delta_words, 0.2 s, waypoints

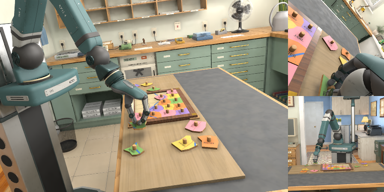R -61 317 660, -5 99 -15, 94 0 -34, 5, tips 15 38 124, 24 57 125, 6 58 125. Camera 377, -4 34 94, 99 12 0

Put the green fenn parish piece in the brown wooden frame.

R right 6 up 19 away 38 tipaway 2 ccw 2 tipright 1 close 5t500503499i500498499m500498499
